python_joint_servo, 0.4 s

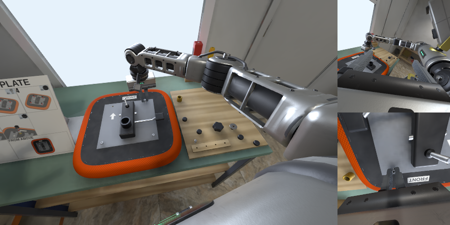R joints 73 11 -77 53 71 -87 46, 563 -82 88, 0 1 -100, 8 100 1, 9. L joints 2 44 48 122 -41 92 -23, 276 280 416, 21 -98 -7, -96 -22 17, 110. Torso joints 465. Base. Head -21 50. Camera 112 -28 514, 60 -23 -77, -36 -93 0
right.servo_j([1.273, 0.185, -1.345, 0.926, 1.242, -1.524, 0.799])
right.gripper.move(0.009)
left.servo_j([0.032, 0.774, 0.838, 2.125, -0.714, 1.599, -0.405])
left.gripper.move(0.110)
torso.move(0.465)
base.move(0.000, 0.000, 0.000)
head.move(-0.371, 0.873)

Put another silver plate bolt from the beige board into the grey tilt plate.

right.servo_j([1.267, 0.180, -1.345, 0.915, 1.237, -1.517, 0.793])
right.gripper.move(0.000)
left.servo_j([0.033, 0.775, 0.835, 2.123, -0.715, 1.598, -0.406])
